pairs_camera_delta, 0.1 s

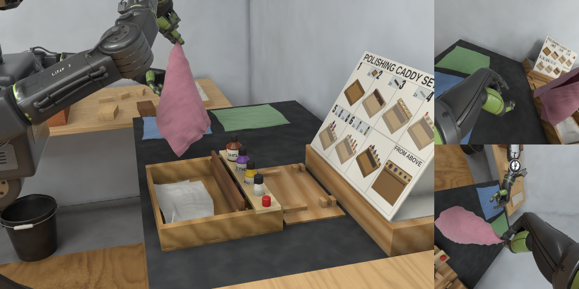R -110 -289 1264, 59 69 42, -45 -14 88, 0, tips 10 41 124, 20 46 124, 6 45 63, -10 43 56, -22 42 51. L -169 -175 1492, 42 72 -55, -89 21 -41, 16, tips 15 -25 124, 15 -69 126, 6 -43 74, -10 -40 66, -21 -39 60. Base. Camera 591, -5 -92 -39

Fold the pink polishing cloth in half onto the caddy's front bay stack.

R: position x=+0 y=+0 z=+0 grip=+1 thumb thumb_x=+7 thumb_y=+11 thumb_z=-4 index index_x=+0 index_y=-9 index_z=-4 middle middle_x=+0 middle_y=+0 middle_z=+0 ring ring_x=+0 ring_y=+0 ring_z=+0 little little_x=+0 little_y=+0 little_z=+0 | L: position x=+0 y=+0 z=+0 grip=-1 thumb thumb_x=+0 thumb_y=-1 thumb_z=+0 index index_x=+0 index_y=+1 index_z=-1 middle middle_x=+0 middle_y=+0 middle_z=+0 ring ring_x=+0 ring_y=+0 ring_z=+0 little little_x=+0 little_y=+0 little_z=-1 | base forward=+0 left=+0 turn_left=+0.0
